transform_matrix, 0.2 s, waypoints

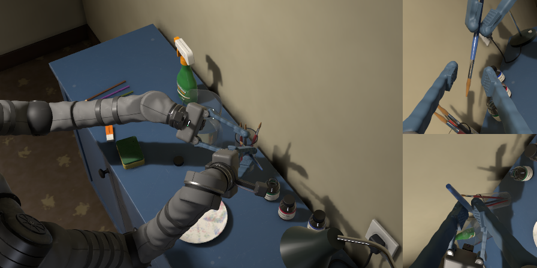R 584 -358 1082, 84 19 -51, -42 -38 -83, 6. L 623 -296 1038, 29 -95 -9, -68 -14 -72, 40. Camera -57 -838 2131, 45 45 -77, 69 -72 -2
right matrix: 0.351 -0.415 0.839 0.584 -0.906 -0.376 0.193 -0.358 0.236 -0.828 -0.508 1.082; gripper: 0.006
left matrix: -0.676 -0.678 0.288 0.623 -0.268 -0.139 -0.953 -0.296 0.686 -0.722 -0.088 1.038; gripper: 0.040

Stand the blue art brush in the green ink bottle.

right matrix: 0.380 -0.420 0.824 0.588 -0.885 -0.423 0.192 -0.358 0.269 -0.803 -0.532 1.081; gripper: 0.000
left matrix: -0.681 -0.673 0.288 0.614 -0.271 -0.134 -0.953 -0.263 0.680 -0.727 -0.091 1.040; gripper: 0.080
